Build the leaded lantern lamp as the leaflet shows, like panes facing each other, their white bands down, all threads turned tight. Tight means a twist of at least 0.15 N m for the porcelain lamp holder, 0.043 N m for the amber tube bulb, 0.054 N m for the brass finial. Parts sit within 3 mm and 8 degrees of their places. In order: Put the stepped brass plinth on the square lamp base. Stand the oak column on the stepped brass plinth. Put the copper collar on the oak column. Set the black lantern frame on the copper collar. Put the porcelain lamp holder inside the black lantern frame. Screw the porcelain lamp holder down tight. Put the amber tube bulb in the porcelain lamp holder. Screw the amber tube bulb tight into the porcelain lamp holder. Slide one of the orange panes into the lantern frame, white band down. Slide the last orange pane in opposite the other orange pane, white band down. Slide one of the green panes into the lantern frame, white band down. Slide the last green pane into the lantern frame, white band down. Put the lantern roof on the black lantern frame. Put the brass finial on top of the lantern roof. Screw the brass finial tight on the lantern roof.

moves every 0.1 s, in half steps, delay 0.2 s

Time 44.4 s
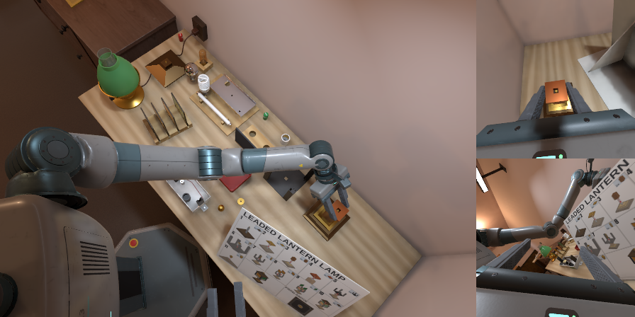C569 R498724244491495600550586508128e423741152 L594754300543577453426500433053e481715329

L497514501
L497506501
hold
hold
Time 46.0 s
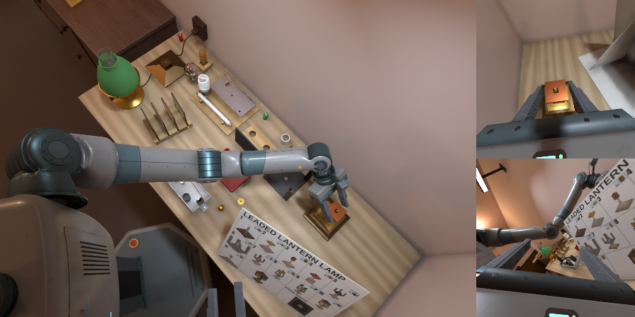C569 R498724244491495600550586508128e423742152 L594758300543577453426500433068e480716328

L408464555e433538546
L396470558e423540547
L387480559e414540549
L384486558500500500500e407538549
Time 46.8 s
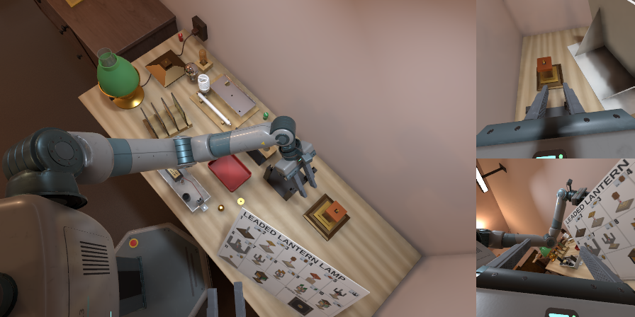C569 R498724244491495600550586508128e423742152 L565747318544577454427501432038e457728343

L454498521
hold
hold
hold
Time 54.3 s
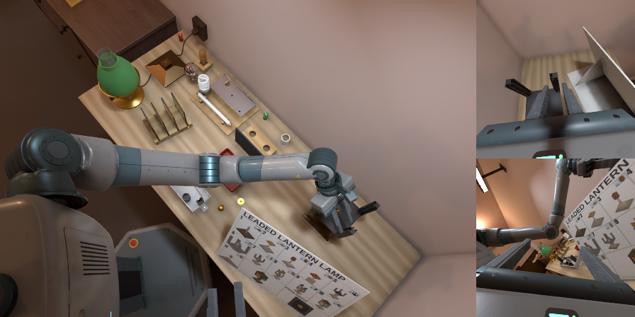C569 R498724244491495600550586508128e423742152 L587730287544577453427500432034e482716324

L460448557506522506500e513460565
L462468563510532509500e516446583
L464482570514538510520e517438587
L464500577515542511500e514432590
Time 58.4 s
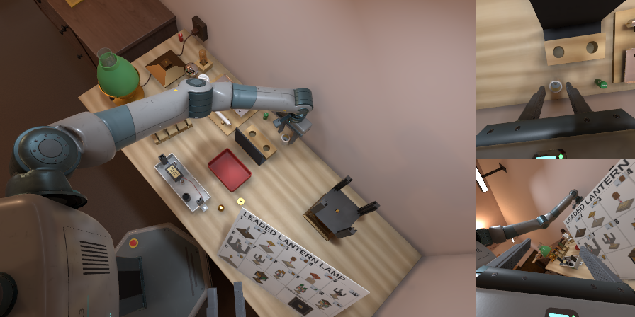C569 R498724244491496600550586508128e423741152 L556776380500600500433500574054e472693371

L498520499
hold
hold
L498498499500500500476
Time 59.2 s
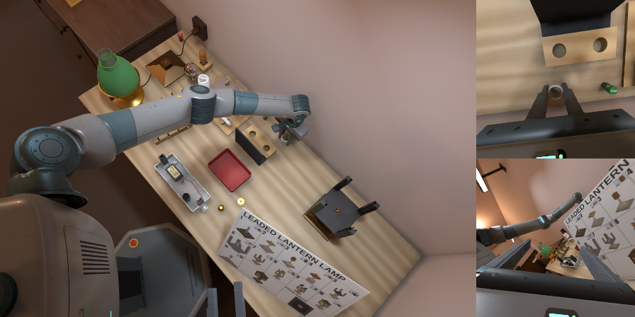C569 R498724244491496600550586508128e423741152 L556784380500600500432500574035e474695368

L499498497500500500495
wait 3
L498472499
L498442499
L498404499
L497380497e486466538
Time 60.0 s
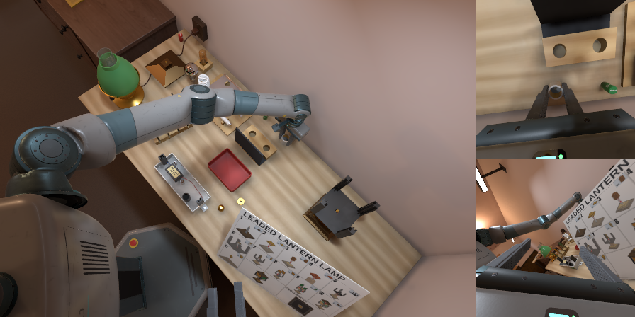C569 R498724244491496600550586508128e423741152 L556783380500600500433500574035e474694368

L499368491e494462534
L503370482
L512392455
L522416429
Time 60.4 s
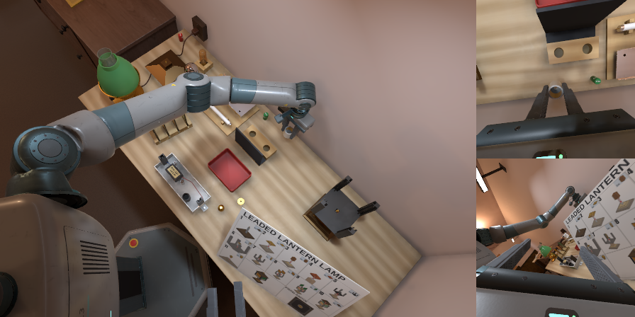C569 R497724244491496600550586508128e423741152 L556763379501600500433501574035e471689375

L531440401
L538454382
L541462374e558500440
L542468371e560502433
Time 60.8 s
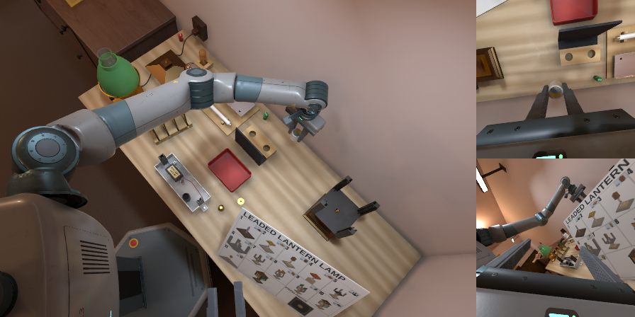C569 R498724244491496600550586508128e423742152 L560750367500600500432500574035e474685375

L544470369e562500427
L545474369e566494422
L548476372e566490416
L550476373e565486411
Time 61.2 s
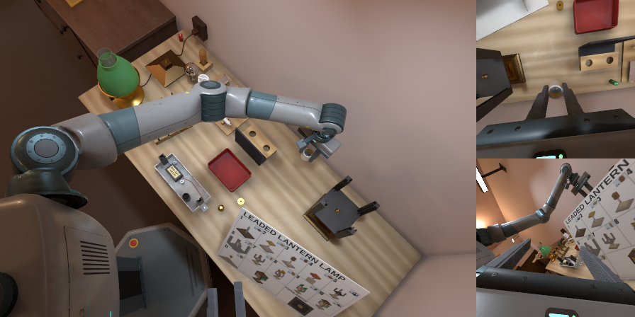C569 R498724244491496600550586508128e423741152 L568745346500600500432500574035e484685365

L553478374e566480403
L555478375e568474395
L559478378
L559480382
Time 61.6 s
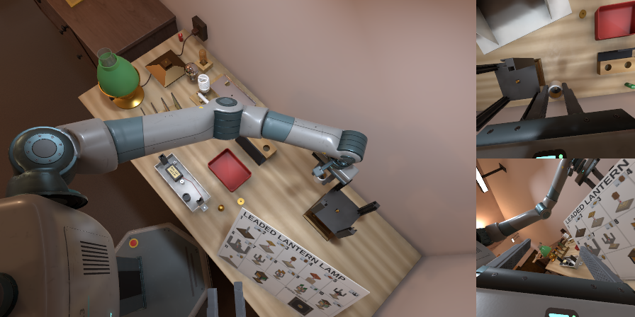C569 R498724244491495600550586508128e423741152 L577741324499600500432500574035e494683351

L552482401
L541486423501494498500
L524490455501460498500
L508494480500420500500
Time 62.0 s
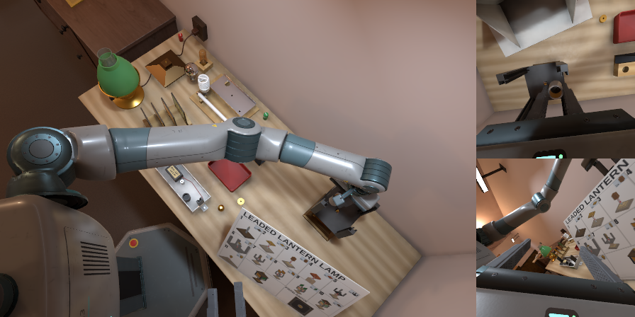C569 R498724243491495600550586508128e423741152 L587739305499600500432500574035e505676332

L501496496500392500500e502508473
L497498501500380500500
L496498501500378500500
L496498501500376500500
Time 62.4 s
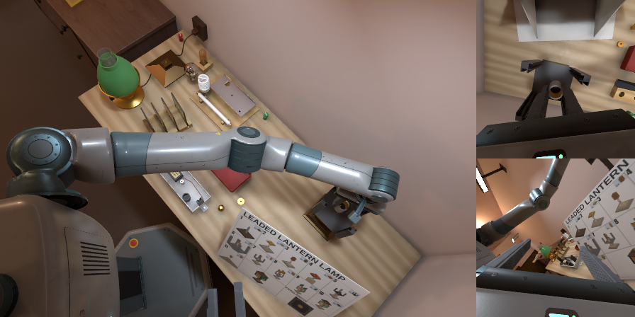C569 R498724244491495600550586508128e423741152 L589738301500600500407500537035e507674325

L497496501501376498500
L497498501500376500500
L497498501500376500500
L496498501500376500500
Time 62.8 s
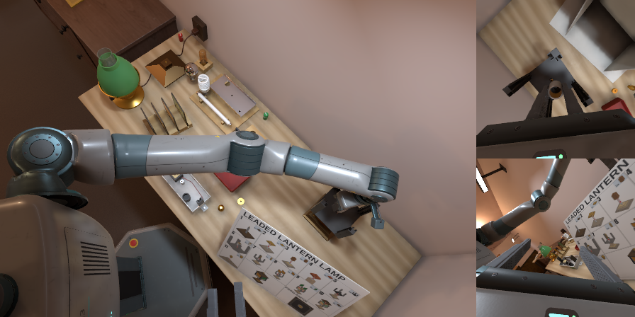C569 R498724243491495600550586508128e423742151 L589738301500600500406500466035e507677323

L496498501502376501500e503494497
L496498501502382501500
L497496501500416500500
L497498501500454500500
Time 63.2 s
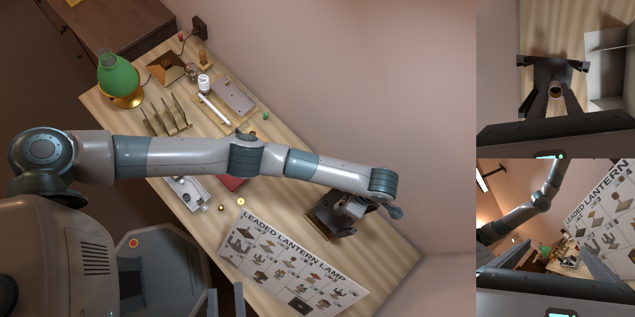C569 R498724243491495600550586508128e423742151 L589738301500600500452500412035e507678322

hold
hold
hold
hold
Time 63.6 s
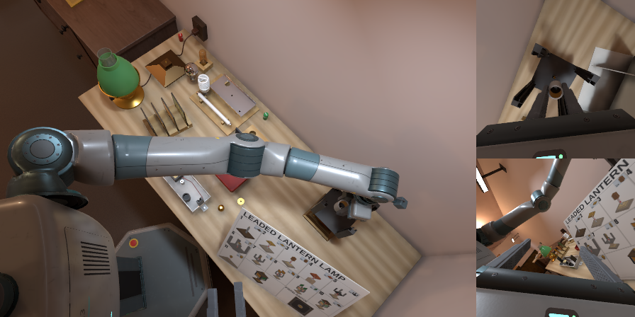C569 R498724244491495600550586508128e423742151 L589738301499600500479500402035e507677322

hold
hold
L495496503
hold
L494498505
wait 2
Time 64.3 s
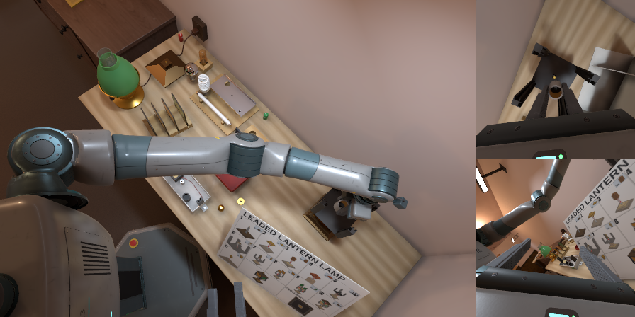C569 R498724243491495600550586508128e423742151 L589738302499600500479500402035e507678322

hold
L504516499
L511536499
L515550498
L515550498501500498500
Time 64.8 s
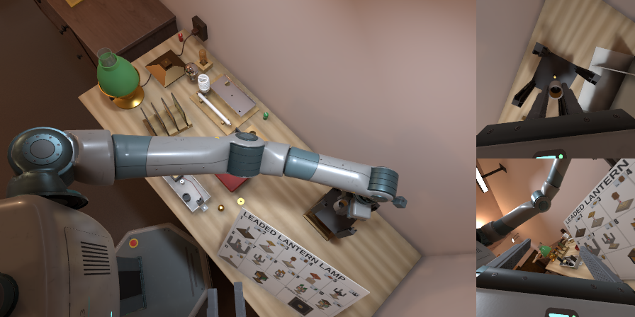C569 R498724244491495600550586508128e423742151 L589739302499600500479500402035e507678322

L511540497
L506530500
L500522500
L497518501
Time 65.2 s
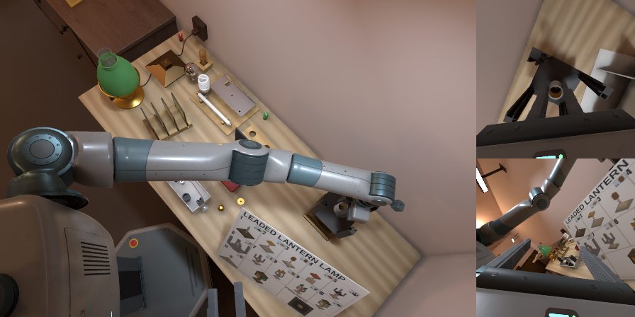C569 R498724243491495600550586508128e423742151 L592747301499600500479500402035e508676316

L495512503
hold
L496500501
hold
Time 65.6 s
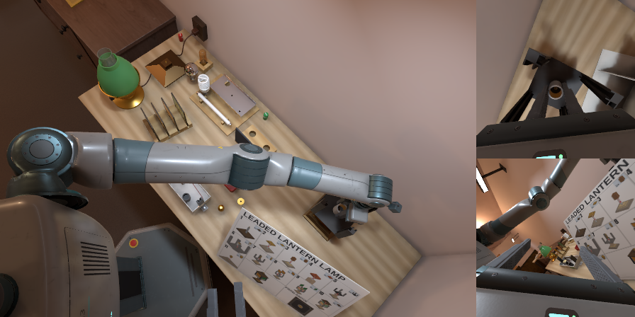C569 R498724243491495600550586508128e423742151 L593751301500600500479500402035e509676314

hold
hold
L497498501
L497500501501508498500
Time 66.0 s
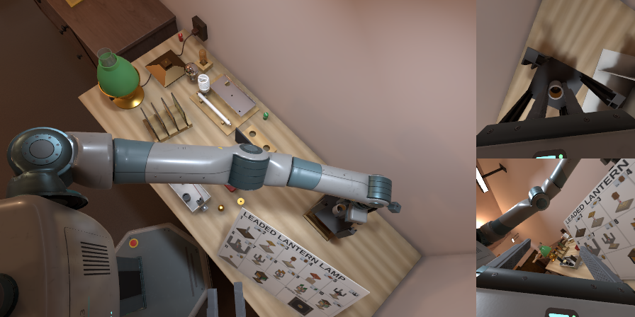C569 R498724243491495600550586508128e423742151 L593752301500600500479500402034e509676314

L497500501501546498500
L497500501500590500500
L496502501500622500500
L496502501500636500500
L496502501500640500500
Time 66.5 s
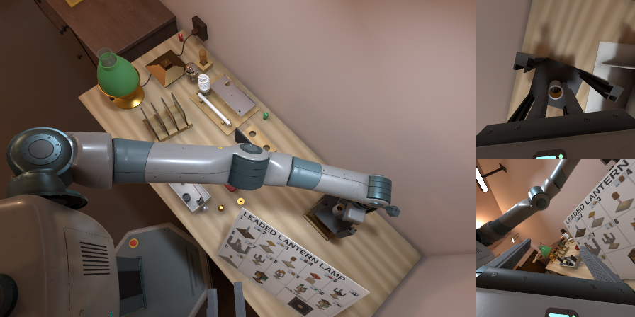C569 R498724243491495600550586508128e423742151 L593752301500600500458500409034e509676314

L496502501500642500500
L496502501498642499500
L496502501500642500500
L496502501500642500500e502496494
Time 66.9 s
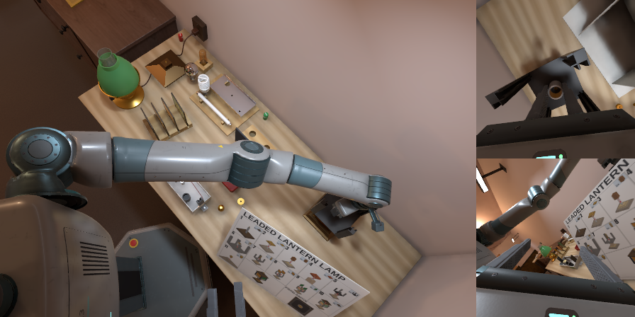C569 R498724243491495600550586508128e423742152 L593752301500600500405500467034e509675315

L496502501500644500500
L496502501500644500500
L495502503500642500500
L495502503500642500500
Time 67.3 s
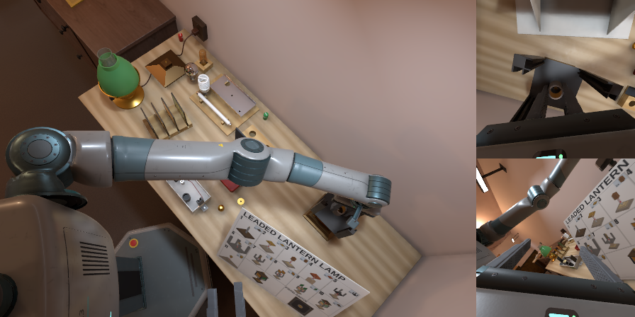C569 R498724243491495600550586508128e423742152 L592752301500600500412500548034e509674316

L495502503500634500500
L495502503500596500500
L495502503500552500500
L495502503500520500500
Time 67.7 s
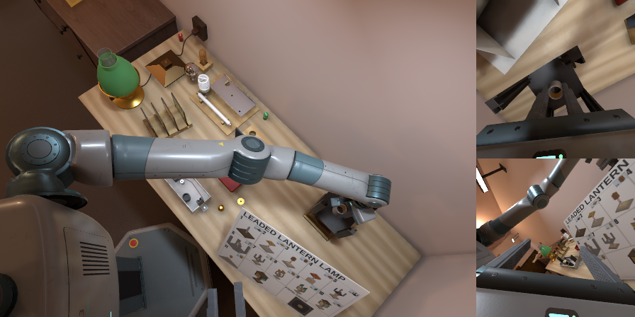C569 R498724243491495600550586508128e423742152 L592752301500600500475500597034e509673318

hold
hold
hold
L496502501500500500512
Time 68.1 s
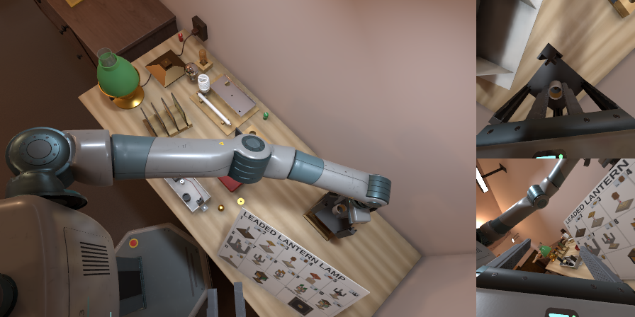C569 R498724243491495600550586508128e423742152 L592752301500600500498500600034e509673318

hold
L496500501
hold
L496496501500474500500
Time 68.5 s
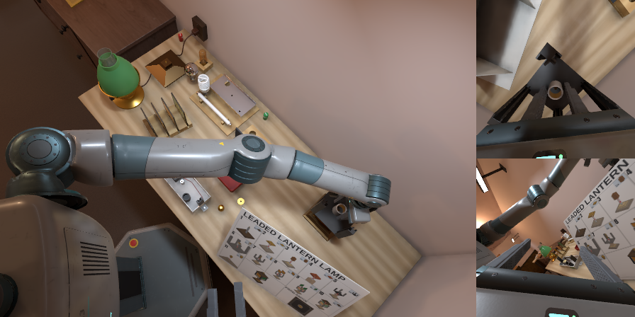C569 R498724243491495600550586508128e423742152 L592752301500600500498500600046e509673318

L496498501500432500500
L496498501500392500500e501504484
L496498501500370500500
L496498501500364500500
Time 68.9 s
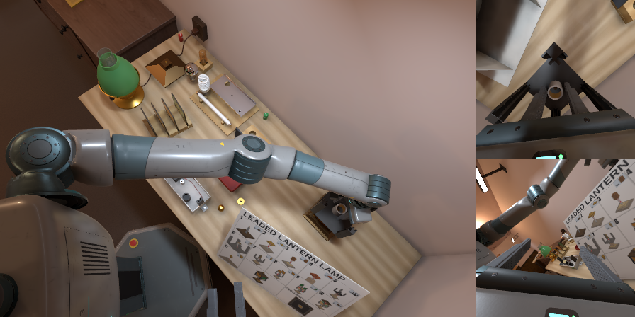C569 R498724243491495600550586508128e423742151 L592752301500600500484500599046e509673318

L495498503500362500500
L496496501500360500500
L496498501500360500500
L496496501500360500500
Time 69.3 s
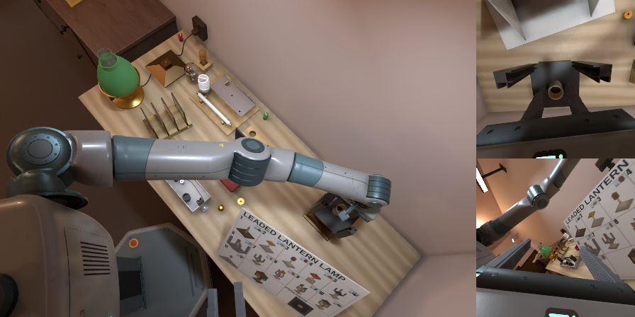C569 R498724243491495600550586508128e423741152 L592752301500600500420500560046e509674316

L496498501500360500500e498506487
L496498501501360498500
L496498501501362498500
L495498503500362500500
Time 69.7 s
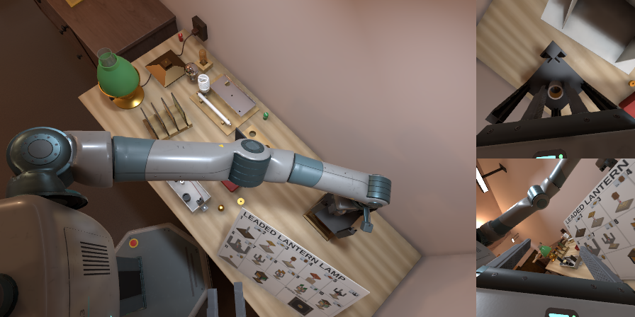C569 R498724243491495600550586508128e423741152 L592752301500600500402500482046e509674316

L497496503500360500500
L496498501500360500500
L496498501500360500500
L496498501500360500500
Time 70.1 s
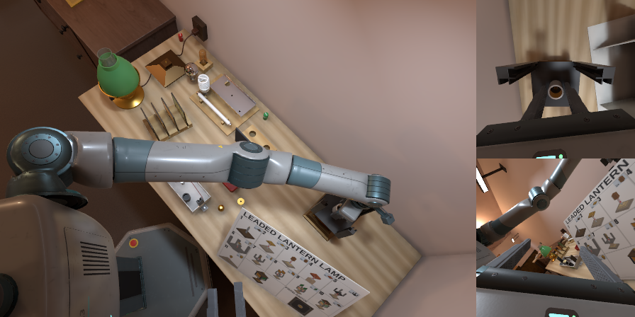C569 R498724243491495600550586508128e423741152 L592752301500600500445500416046e509676315

L497496501501360498500e501506484
L496498501501360498500
L496498501500360500500
L496498501500362500500
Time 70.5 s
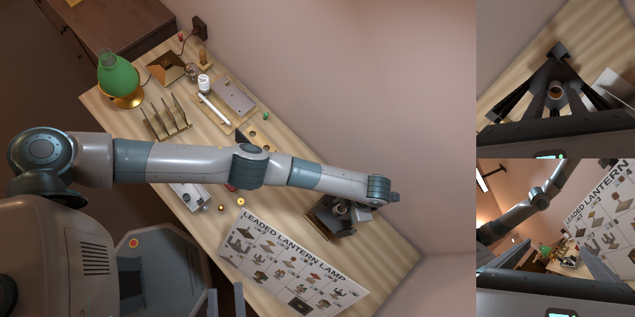C569 R498724243491495600550586508128e423741152 L593752301500600500524500403046e508677314

L496496501500362500500
L496496501500360500500
L496498501500360500500
L496498501500360500500
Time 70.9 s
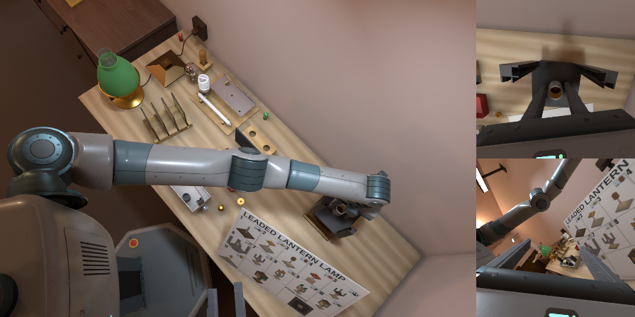C569 R498724243491495600550586508128e423741152 L593752301500600500587500451046e508678313

L496498501500360500500
L496498501500360500500
L496498501500360500500e502498480
L495498503500386500500
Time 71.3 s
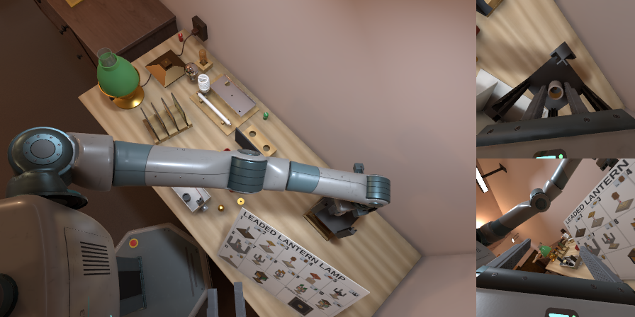C569 R498724243491495600550586508128e423741152 L593752301500600500595500530046e508679312

L496498501500430500500
L496496501500468500500
L496496501
L495496503500498500484
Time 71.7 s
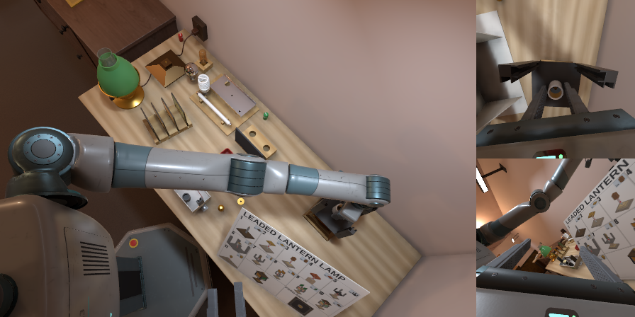C569 R498724243491495600550586508128e423741152 L593752301500600500556500583046e508680310

hold
hold
hold
L495498503500524500495
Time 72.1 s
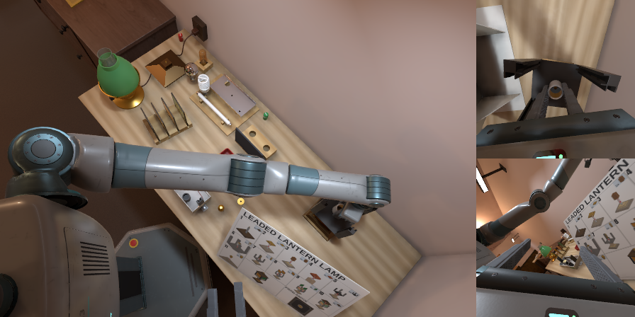C569 R498724243491495600550586508128e423741152 L593752301500600500552500586034e508680309

L496498501500568500500e506480514
L495498503500608500500
L495498503500630500500
L495498503500638500500
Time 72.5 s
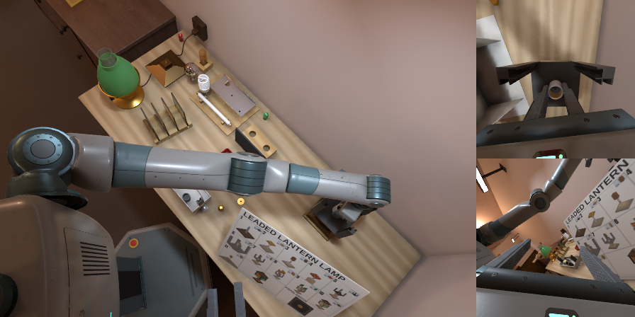C569 R498724243491495600550586508128e423741152 L593752301500600500569500572034e508679310

L495498503500640500500
L497498503500642500500
L497498503500642500500
L497498503500642500500
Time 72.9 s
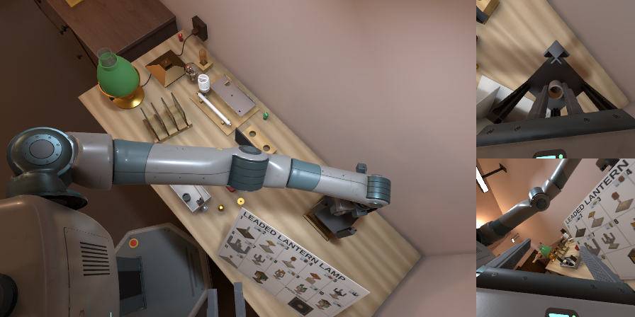C569 R498724243491495600550586508128e423741152 L592752301500600500600500501034e508677313

L497498503500640500500
L497498503500640500500
L497498503500642500500
L497498501500642500500
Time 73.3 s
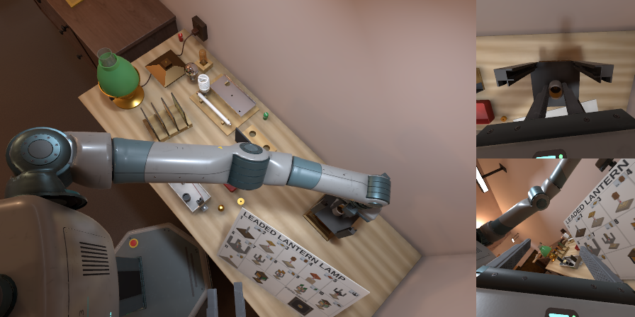C569 R498724243491495600550586508128e423741152 L592752301500600500568500427034e509676314

L497498501500642500500
L497498501500640500500
L497498501500642500500
L497498501500642500500
